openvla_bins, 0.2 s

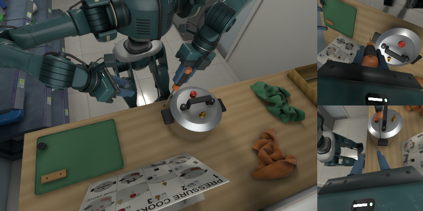R -103 -57 521, 54 7 84, 52 76 -40, 39. L 76 -90 547, -37 62 69, 82 -12 55, 33. Base. Camera 1552, 7 -51 -86

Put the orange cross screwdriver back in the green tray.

128 128 128 128 128 128 91 122 127 133 144 84 95 1 128 128 128
